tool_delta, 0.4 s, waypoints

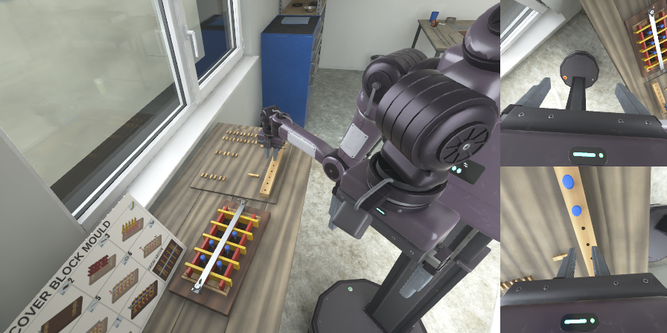R 54 739 890, 0 100 -1, 89 0 -46, 26. L 146 334 191, 0 100 0, -55 0 84, 110. Base. Camera 854, -4 66 75, 100 5 0

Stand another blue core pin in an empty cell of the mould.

R561494509500501500500 L500500500 B500500500
